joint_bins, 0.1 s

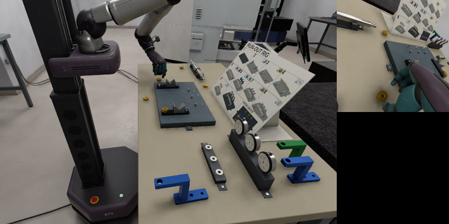R joints 11 68 59 128 79 -88 -16, 347 108 905, 0 0 -100, 66 -75 0, 25, tips 15 19 124, 15 74 126, 6 43 74, -10 40 66, -22 39 60. Torso joints 771. Base. Camera 176 -922 1331, 19 82 -55, 98 -20 4

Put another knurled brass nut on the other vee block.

125 133 124 127 123 127 131 66 128 128 128 128 128 128 128 128 128 128 128 128 128 128 128 128 128 128 128
